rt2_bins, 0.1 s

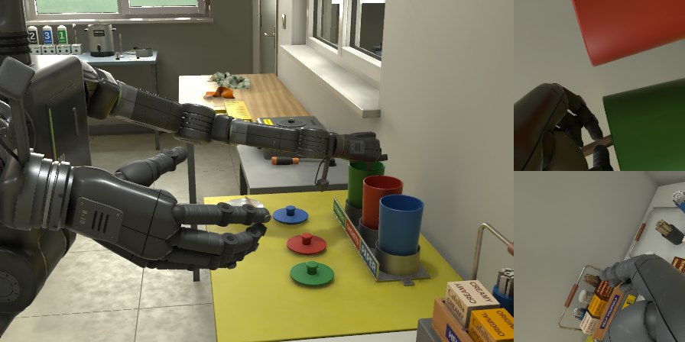R 384 -469 460, 64 76 -8, 70 -63 -34, 96, tips 15 -12 123, 21 106 124, 4 106 125, -13 107 122, -28 104 102. L 714 452 180, 35 84 -40, -93 33 -13, 1, tips 18 -35 106, 19 -56 108, 7 -45 63, -11 -43 56, -22 -42 51. Base. Camera 433 -979 662, -2 94 -34, 100 1 0

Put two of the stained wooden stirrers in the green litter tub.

0 128 128 128 128 128 128 0 128 128 128 128 128 128 128 128 128 128 128 128 128 128 128 128 129 128 128 128 128 255 128 128 128 128 128 128 128 128 128 128 128 128 128 128 128 128 128 128
